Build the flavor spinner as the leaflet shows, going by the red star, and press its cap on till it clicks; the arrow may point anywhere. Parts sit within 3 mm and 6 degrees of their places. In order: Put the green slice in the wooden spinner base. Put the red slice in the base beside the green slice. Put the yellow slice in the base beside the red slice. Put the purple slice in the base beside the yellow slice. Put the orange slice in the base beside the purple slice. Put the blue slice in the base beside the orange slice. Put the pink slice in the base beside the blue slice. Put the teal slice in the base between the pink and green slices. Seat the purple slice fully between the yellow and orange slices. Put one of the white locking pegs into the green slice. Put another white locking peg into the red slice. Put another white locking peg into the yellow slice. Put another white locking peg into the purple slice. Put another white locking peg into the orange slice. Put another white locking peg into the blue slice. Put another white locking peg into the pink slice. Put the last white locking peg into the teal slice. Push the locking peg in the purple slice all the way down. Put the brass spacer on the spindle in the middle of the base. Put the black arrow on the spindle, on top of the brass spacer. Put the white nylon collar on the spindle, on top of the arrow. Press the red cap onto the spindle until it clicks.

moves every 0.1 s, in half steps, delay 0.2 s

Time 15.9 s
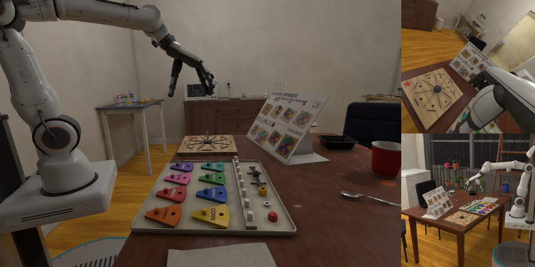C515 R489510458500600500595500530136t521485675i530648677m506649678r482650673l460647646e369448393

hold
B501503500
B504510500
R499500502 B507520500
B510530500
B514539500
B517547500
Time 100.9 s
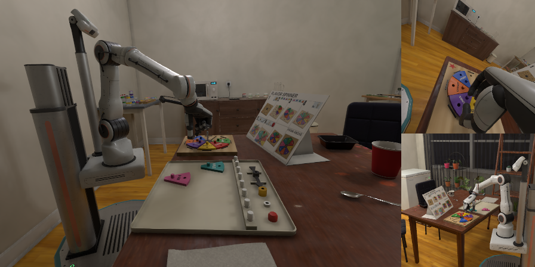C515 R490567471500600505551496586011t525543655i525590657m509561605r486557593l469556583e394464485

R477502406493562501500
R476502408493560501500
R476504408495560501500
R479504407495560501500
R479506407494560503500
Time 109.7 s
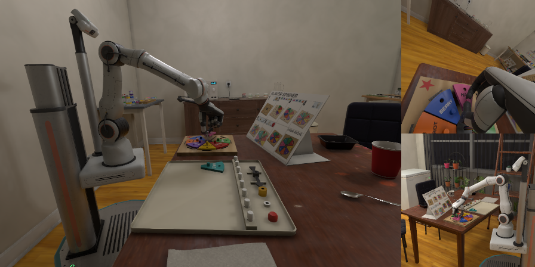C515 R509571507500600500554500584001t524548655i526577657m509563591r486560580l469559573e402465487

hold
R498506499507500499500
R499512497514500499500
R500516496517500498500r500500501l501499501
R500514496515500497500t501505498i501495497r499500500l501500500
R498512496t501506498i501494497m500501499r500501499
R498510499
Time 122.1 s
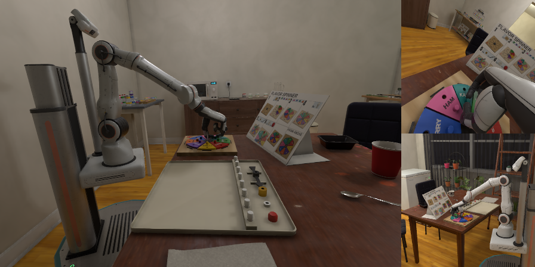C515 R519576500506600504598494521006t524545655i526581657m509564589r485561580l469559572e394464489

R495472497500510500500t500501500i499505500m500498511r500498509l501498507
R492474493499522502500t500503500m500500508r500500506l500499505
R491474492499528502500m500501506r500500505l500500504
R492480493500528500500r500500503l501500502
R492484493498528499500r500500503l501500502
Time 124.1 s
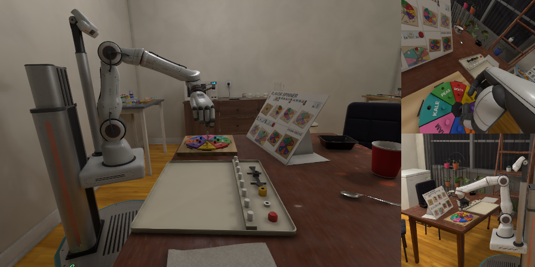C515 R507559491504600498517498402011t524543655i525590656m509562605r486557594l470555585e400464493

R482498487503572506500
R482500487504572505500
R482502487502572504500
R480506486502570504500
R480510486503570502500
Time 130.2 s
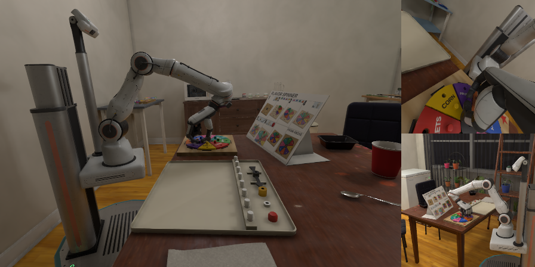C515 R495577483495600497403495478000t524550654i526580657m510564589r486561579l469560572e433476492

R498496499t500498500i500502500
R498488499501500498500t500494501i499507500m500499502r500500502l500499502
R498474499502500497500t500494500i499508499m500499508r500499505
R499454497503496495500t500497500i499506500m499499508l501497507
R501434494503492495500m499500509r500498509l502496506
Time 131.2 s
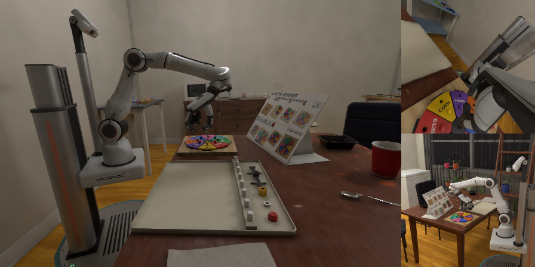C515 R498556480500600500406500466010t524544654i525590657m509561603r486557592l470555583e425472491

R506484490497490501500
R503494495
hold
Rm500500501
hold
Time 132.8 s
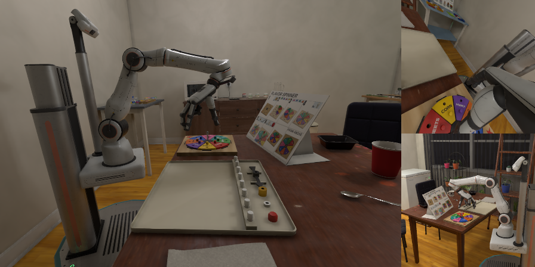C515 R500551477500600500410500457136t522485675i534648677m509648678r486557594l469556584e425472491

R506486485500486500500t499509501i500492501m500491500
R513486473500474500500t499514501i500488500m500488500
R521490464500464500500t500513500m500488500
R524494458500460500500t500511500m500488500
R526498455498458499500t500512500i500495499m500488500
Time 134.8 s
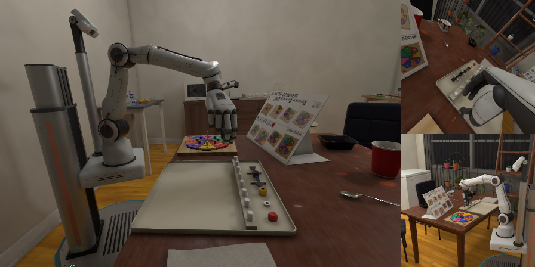C515 R526558434498600501534501406031t521539677i534592678m509591678r486557594l470556584e413467484

R516530472499472495500t500505499i500497500m500498499r500500499l500500499
R508528482499484495500t500499500i500500501m500501500r500500501l500500501
R502520492499492497500
R500510500t500499501i500501500
hold
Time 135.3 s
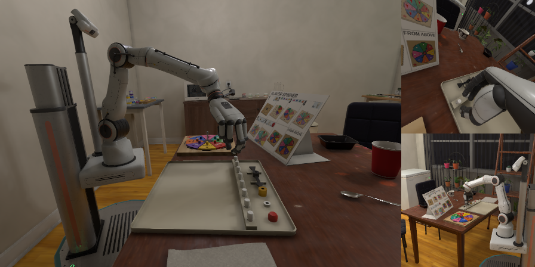C515 R529565429499600500551501414027t521542676i534591678m509590677r486557594l470555585e414468481

hold
R498498499
hold
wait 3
R505506503
R512512507
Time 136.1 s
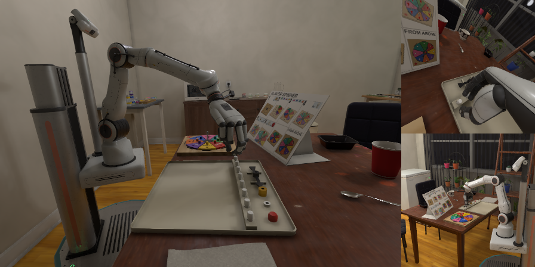C515 R530565429500600500551500414027t521542677i534591678m509591677r486557594l470556585e414468481

R513520505
R508522502
R502520501
R499514502
hold
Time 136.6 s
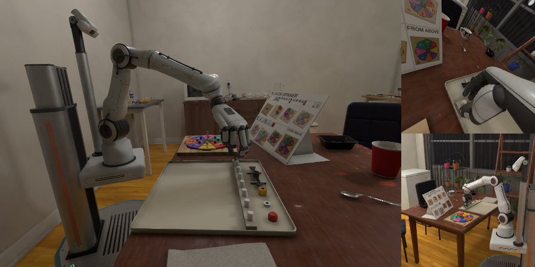C515 R532571430500600500551500414027t522542677i534591678m509591677r486557594l470556585e418469481

hold
hold
hold
Rt500504500i500497500m500498501
Rt500507500i500495500m500496501
Ri500495500m500495500
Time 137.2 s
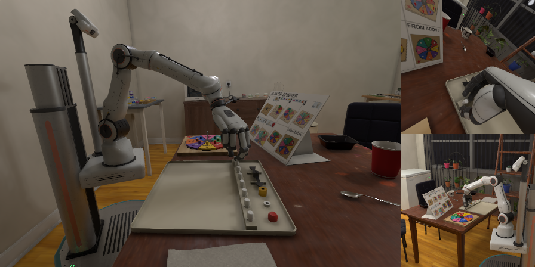C515 R532572430500600500551500414026t522543677i534591678m509590678r486557594l470556585e418469481

Rt500506500i500495500m500494500
Rt500506500i500495500m500494500
Rt500506500i500495500m500495500
Rt500506500i500494500m500494500
Rt500506500i500494500m500494500
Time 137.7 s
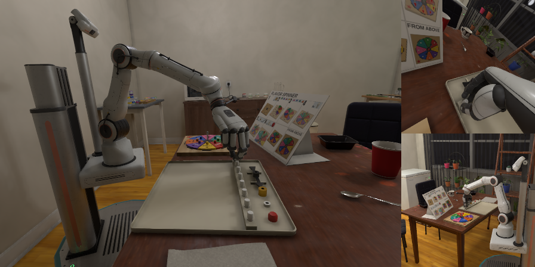C515 R532572430500600500551500414006t522554677i534581678m509581678r486557594l470556585e418469481

Rt499500499i500494500m500499499
Rt500505498i499498499m500497498
Rt500509496i499498498m500496497r500500498l501500498
Rt501513496i499498498m500494497r500500496l501500496
R500496500t500510497m500495498r500500496
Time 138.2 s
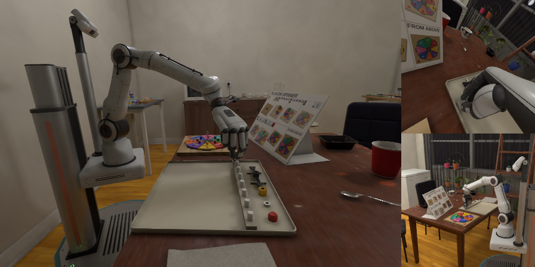C515 R532572430500600500551500414002t522555677i534578678m509580678r486557593l470556584e418469481

R500486500t500508498r500500496l501501496
R499472502r500500496l501501496
R497458510500498500500r500500496
R497452526500496500500r500501496l500501497
R497456558500490500500r500501496l500501497
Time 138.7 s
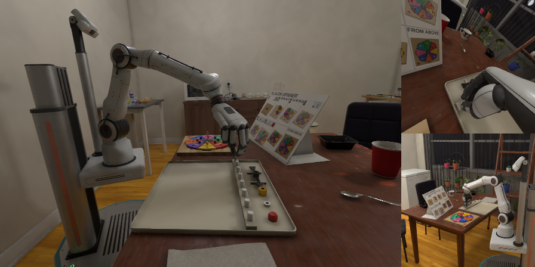C515 R532566430500600500551500414002t522555677i534578678m509580678r486557587l470557578e416468481

R496464592500482500500
R495476614500478500500r499501497l500501497
R495484626502476501500t500509497m500494497
R496492629502476501500t500510497i499496499r499502498l500501498
R495498626502474501500t500511497m500493497r500502498l500501499
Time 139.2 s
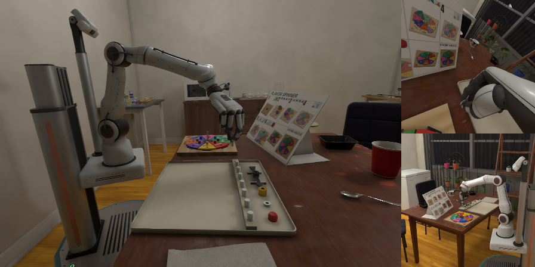C515 R531558459501600499566499425002t522556677i534578678m509580678r486558581l469558573e407466487

R495506617502476501500
R496510604503480502500i499495498r500502499
R497516586504484500500
R498518564504488500500
R497520537503492499500
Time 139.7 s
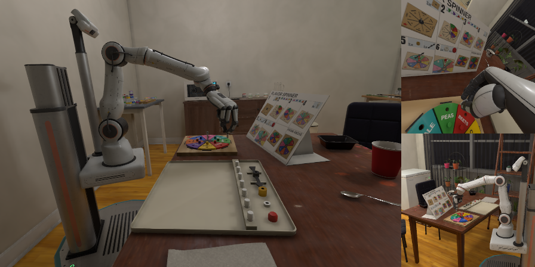C515 R530560487500600499579499439002t522556677i534578678m509580678r486561580l469559573e403465491

R498518515502496501500
R498512503
Rt500508497i499498499m499494497
hold
Rm499494498
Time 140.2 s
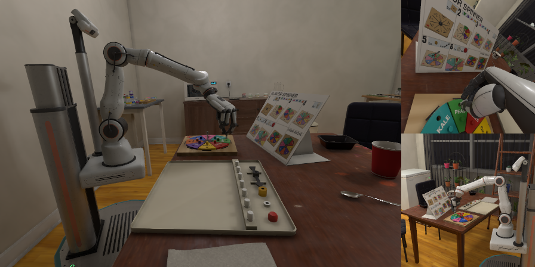C515 R530563491500600500580500441002t522556677i534578678m509580678r486561580l469559573e404465492

Ri499497499
hold
hold
hold
R500504500
R499512502
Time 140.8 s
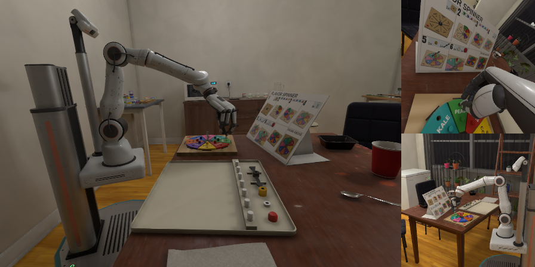C515 R530563491500600500580500441002t522556677i534579678m508580679r486561580l469559573e404465492

R497516501
R498514499
R498514499
R500514500
hold
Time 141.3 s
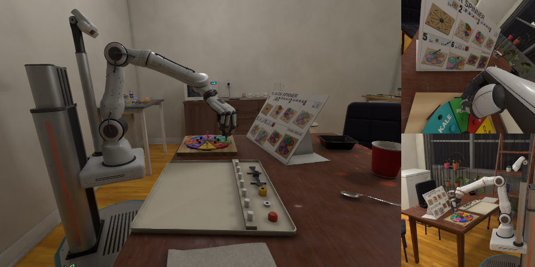C515 R530567491500600500580500441002t522556677i534579678m508580679r486561580l469559573e405465492

hold
R498498499
hold
hold
R498504499
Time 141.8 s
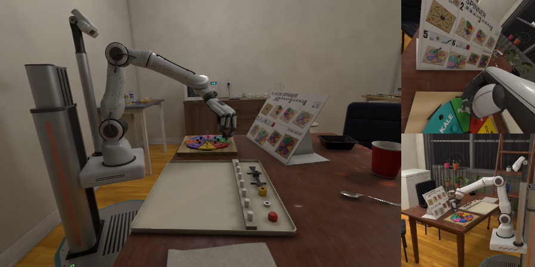C515 R530569491500600500580500441002t522556677i534579678m508580679r486561580l469559573e406465492

R498508499
R500510500
R500508500
R498506499
hold
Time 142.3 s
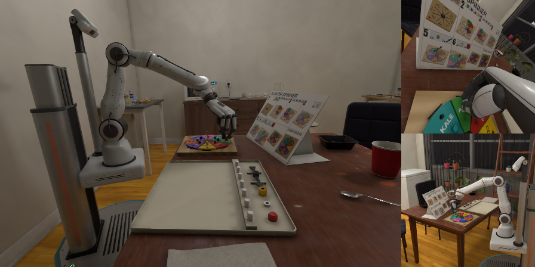C515 R530571491500600500580500441002t522556677i534579678m508580679r486561580l469559573e407466492

hold
hold
R498496499t500504499i500498500m500497499
Rt500499500i500499500m500499500
Ri500501500m500501500
R500496500t500499500i500502500m500502500
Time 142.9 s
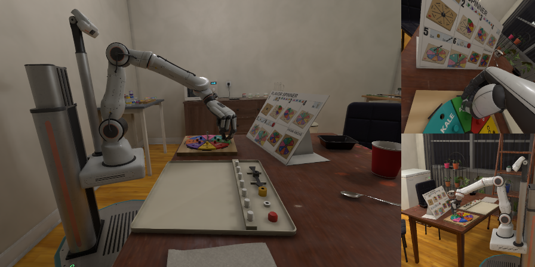C515 R530571491500600500580500441003t522555677i534579678m508580679r486561580l469559573e407466492

R500488500t500499500i500503500m500503500
R499478495t500497500i500503500m500503500
R498468476501504498500t500491500i500509500m500508499r500499502l501498503
R496462450500508500500t500489500i500510500m500509499r500497509l501497505
R497468420500512500500i500507500m500506499r500499507l501497508
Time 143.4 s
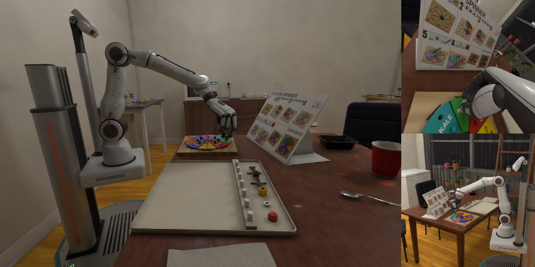C515 R530566487500600500579500439017t522548677i534586678m508587678r486560581l469558574e405465491

R497480397500516500500t499496500r500499504
R495488387500516500500r500500503l500500504
R496492382500518500500l500500503
R496496382498518499500r500500503
R496500382497518501500r500500503l501500502
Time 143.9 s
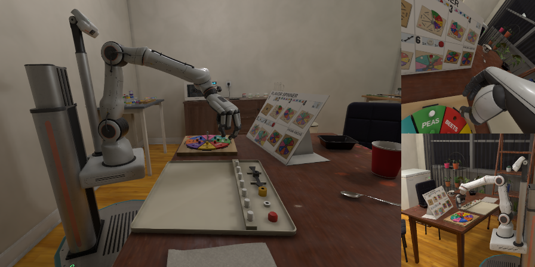C515 R530561461500600501570501429027t521542677i534591678m508591678r486558589l469556582e404465488

R496500382497518501500l501500502
R495504387498518499500r500499502
R496506399497516498500r500499502
R498508411496514500500
R498508430497510501500
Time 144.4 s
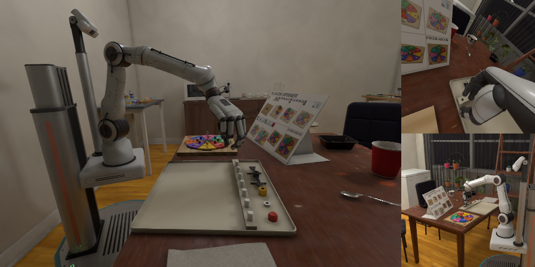C515 R529562428500600501557501418027t521542677i534591678m508591678r486557593l470556585e411467482

R497510448498508499500
R498512467497506498500
R499510481
hold
hold
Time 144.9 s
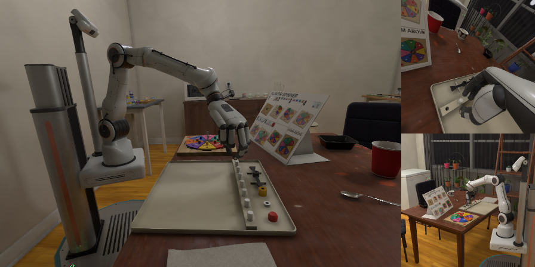C515 R529565417500600501553501415027t521542677i534591678m508591678r486557594l470556585e415469478

hold
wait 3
R499498502
hold
hold
hold
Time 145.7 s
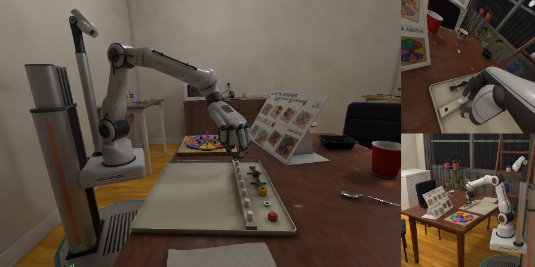C515 R529565417500600500553500415027t521542677i534591678m508591678r486557594l470556585e415468478

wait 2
R504506500
R511514501
R511520501
R506522501
R502520501
R499514502
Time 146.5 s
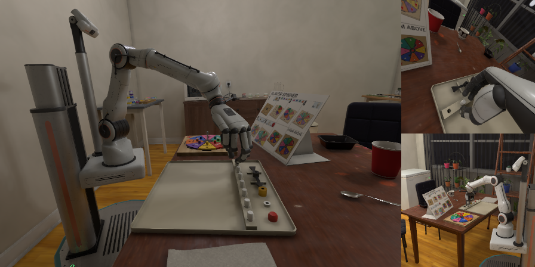C515 R531570418500600500553500415027t521542677i534591678m508591678r486557594l470556585e418470477

hold
hold
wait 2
Rt500504500i500497500m501498500
Rt500506500i500495500m501496500
Rt500506500i500495500m500496500
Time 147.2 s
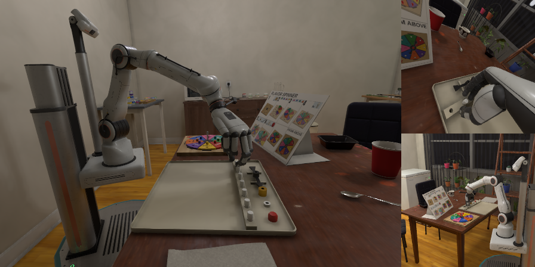C515 R531572418500600500553500415024t521544677i534589678m509590678r486557594l470556585e419470477

Rt500506500i500495500m500495500
Rt500505500i500495500m500495500
Rt500505500i500495500m500495500
Rt500505500i500494500m500495500
Rt500505500i500494500m500495500
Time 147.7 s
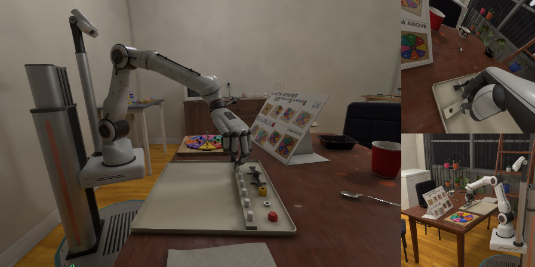C515 R531572418500600500553500415008t521552677i534581678m509582678r486557594l470556585e419470477

Rt500501500i500494500m500495500
Rt500504498i499498499m500499499
Rt501508497i499498498m500498498r500500498l500500498
Rt501512496i499498498m499497498r500500496l501500496
Ri499496499m499495498r500500496
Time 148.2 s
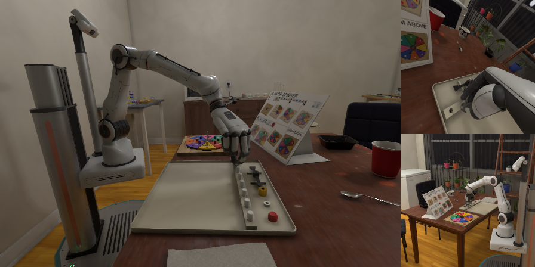C515 R531571418500600500553500415004t521554677i534578678m509581678r486557593l470556584e419470477

R497486501i499495499r500500496l501501496
R499472502r500500496l501501496
R498458508r500500496
R495456520500498500500r500501496l500501497
R489456551500492500500r499501496l500500497
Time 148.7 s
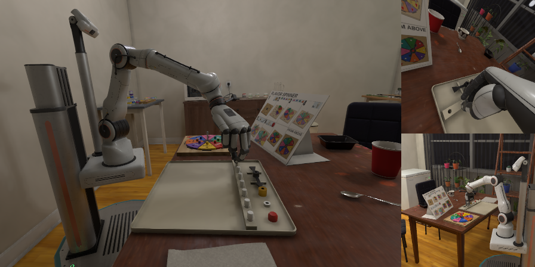C515 R531567418500600500553500415002t522556676i534578678m508580678r486557586l471557578e417469478

R485464583502484501500r499501496l500501497
R482474607500480500500
R481484618499480502500r500501497l500501498
R481492623501478503500
R482498621503478502500r500502498l500501498
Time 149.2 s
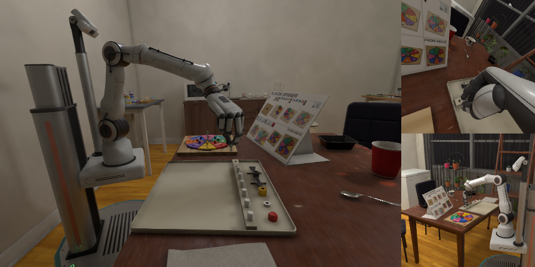C515 R527558441501600499564499423002t522556676i534577678m508580678r486558581l469558574e404465485

R483504610503480502500
R484510597503482502500
R488514578503486502500r499502499
R490518559504490500500
R494520535503494499500
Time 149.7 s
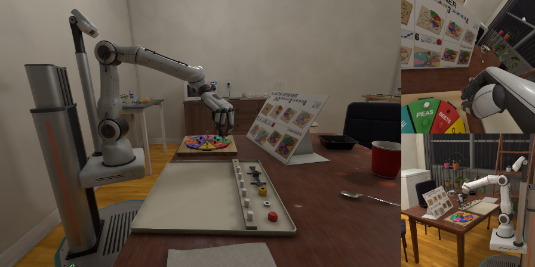C515 R523559469500600499576499435002t522556676i534577678m508580678r486560579l469559572e396464489

R497518514502496501500
R500510504
hold
hold
hold
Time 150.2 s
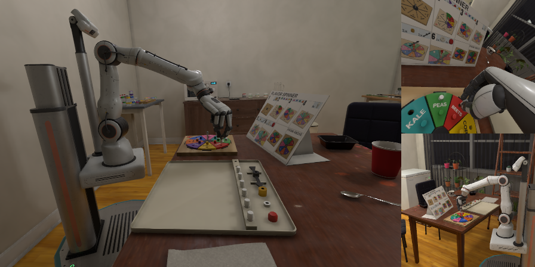C515 R522563475500600500578500438002t522556676i534577678m508580678r485561579l469559572e396464489

R498500499
hold
R499500497t500508497
R499500497
hold
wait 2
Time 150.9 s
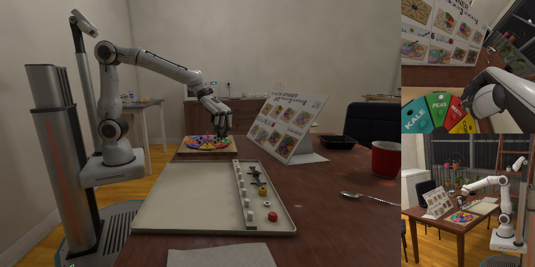C515 R522563474500600500578500438002t521555676i534577678m508580678r485561579l469559572e396464489

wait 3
R497506501
R497512501
R499514502
R500514500
R500514500
R498514499
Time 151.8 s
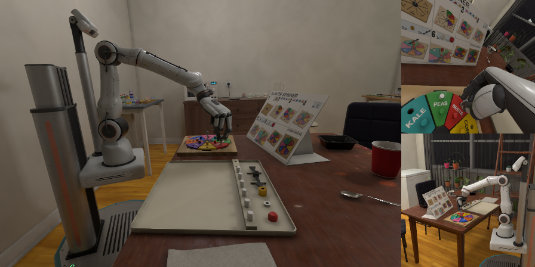C515 R522567475500600500578500438002t521555676i534577678m508580678r485561579l469559572e397464489

R498508499
hold
hold
R498504499
R497510501
